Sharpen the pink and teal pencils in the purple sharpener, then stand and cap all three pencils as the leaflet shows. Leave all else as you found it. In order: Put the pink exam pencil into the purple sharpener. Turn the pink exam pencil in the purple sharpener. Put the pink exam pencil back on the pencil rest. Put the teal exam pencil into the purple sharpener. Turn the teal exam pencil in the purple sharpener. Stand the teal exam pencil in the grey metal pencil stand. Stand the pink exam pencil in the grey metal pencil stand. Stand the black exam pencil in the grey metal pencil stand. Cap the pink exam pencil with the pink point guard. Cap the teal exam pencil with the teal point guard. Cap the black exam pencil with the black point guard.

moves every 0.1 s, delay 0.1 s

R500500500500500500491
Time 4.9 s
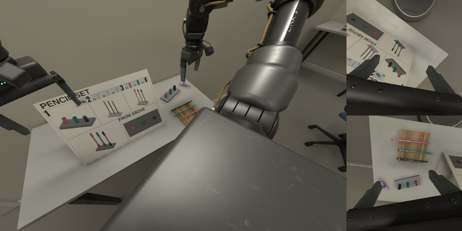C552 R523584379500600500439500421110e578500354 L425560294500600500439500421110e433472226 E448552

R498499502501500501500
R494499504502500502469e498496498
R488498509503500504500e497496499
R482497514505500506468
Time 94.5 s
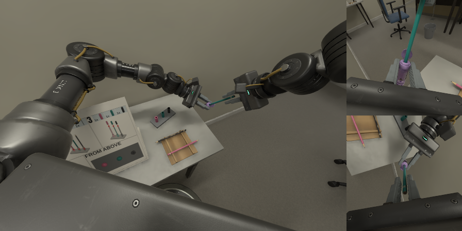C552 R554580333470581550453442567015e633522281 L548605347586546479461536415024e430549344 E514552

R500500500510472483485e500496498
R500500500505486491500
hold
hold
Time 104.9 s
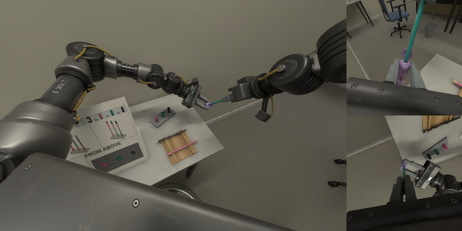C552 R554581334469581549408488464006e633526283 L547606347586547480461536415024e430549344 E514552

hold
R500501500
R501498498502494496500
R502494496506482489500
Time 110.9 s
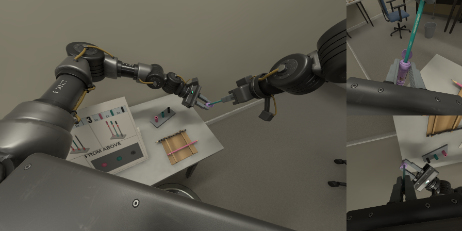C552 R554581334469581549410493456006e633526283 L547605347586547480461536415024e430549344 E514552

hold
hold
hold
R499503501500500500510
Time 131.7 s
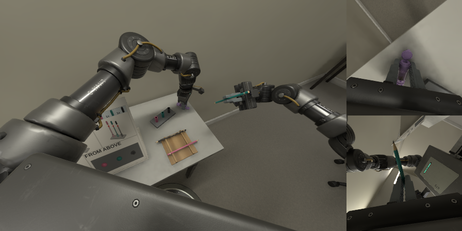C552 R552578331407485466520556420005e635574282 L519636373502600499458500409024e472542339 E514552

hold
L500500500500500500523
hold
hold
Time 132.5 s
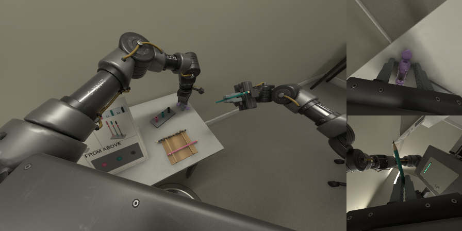C552 R552578331407485466520556420005e635574282 L519636373502600499458500409047e472542339 E514552

L500494500
L500487500
L500479500
L499472500500501500500
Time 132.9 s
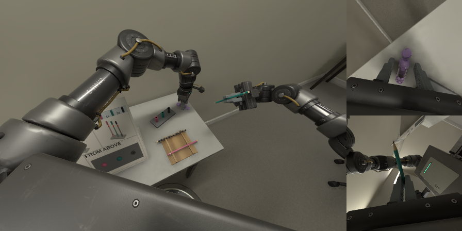C552 R552578331407485466520556420005e635574282 L519633373501600499458500409047e472540339 E514552

L498466500500503500500
L495458501500506500500
L491450502500510500500
L485443503500515500500
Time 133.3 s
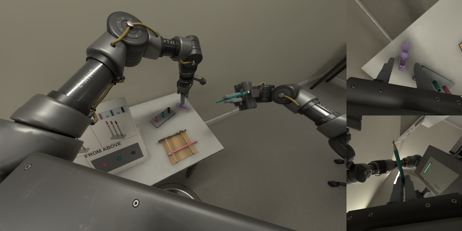C552 R552578331407485466520556420005e635574282 L518618373502600499453500412047e470531338 E514552

L480439505500519500500
L477439506500521500500
L475440506500522501500
L477446505499522501500
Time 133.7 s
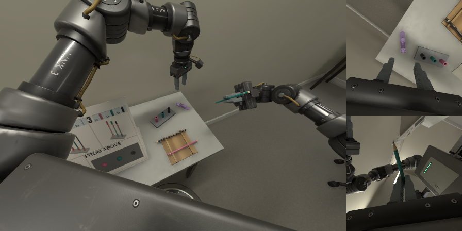C552 R552578331407485466520556420005e635574282 L509592376501600500429501429047e463510333 E514552

L480455505499519500500
L486467503500515500500
L491479502500510500500
L495489501500506500500
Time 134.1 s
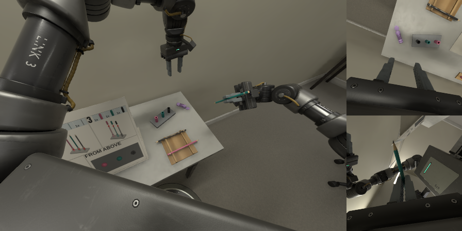C552 R552578331407485466520556420005e635574282 L503578377501600499416501445047e461502329 E514552

L498496501
hold
hold
hold
R499497499504502501500
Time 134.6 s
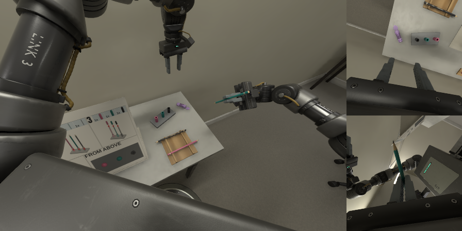C552 R552578331407485466520556420005e635574282 L502576377501600499414501448047e461500327 E514552

R496495499510504503500
R489494499520507505500
R481495502528509507500
R471497505535511508500
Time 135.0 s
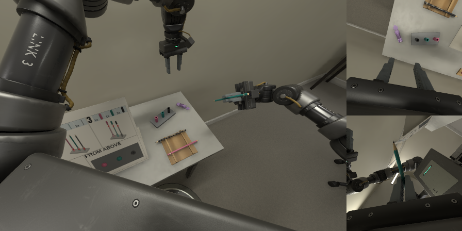C552 R550576330406486469514567427005e636575280 L502576377501600499414500448047e461500327 E514552

R465501509538512508500
R461504512539512507500
R459506514539512506500
R457507515539511505500
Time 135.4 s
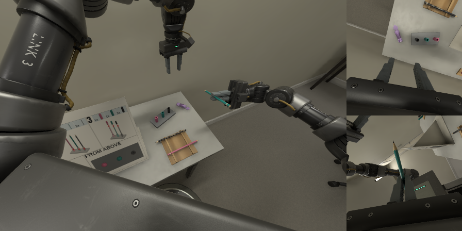C552 R538577333403489477497595469005e633576282 L502576377501600499414500448047e461500327 E514552

R456508516540511504500
R456509516540511503500
R455510516541511502500
R455512516541510501500e476494521
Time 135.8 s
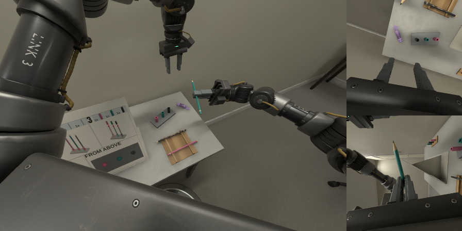C552 R521579339401493486490597524005e626576289 L502576377501600499414500448047e461500327 E514552

R456514517540510500500e474494521
R457516517541509499500e472496520
R458518517541509498500e470500518
R460520516541508497500
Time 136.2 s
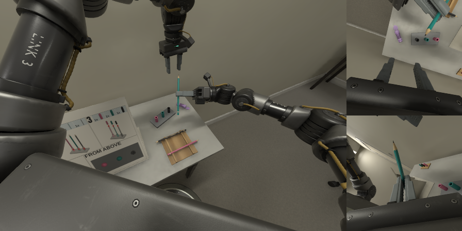C552 R503585346400496496495569573005e616574297 L502576377501600499414500448047e461500327 E514552

R462524514539508496500
R469527512535507495500
R476527509531506496500
R486521506521504497500
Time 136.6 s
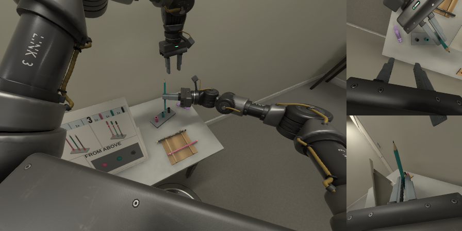C552 R488594351400500505505522597005e604576303 L502576377501600499414500448047e461500327 E514552

R493515502512503498500
R498508501505502499500
hold
hold
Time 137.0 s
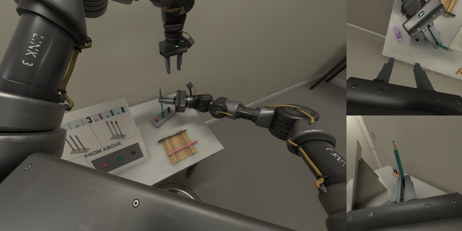C552 R484600353401501510510501599005e600578304 L502576377501600499414500448047e461500327 E514552

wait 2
R500502499501499500500
R501504499
R500505499
R500505500
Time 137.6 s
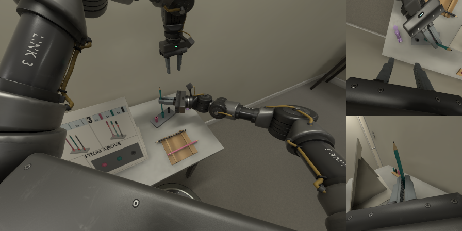C552 R484601353400501509509500600005e599579304 L502576377501600499414500448047e461500327 E514552

R500506500
R500506500
R500506500
R500506500
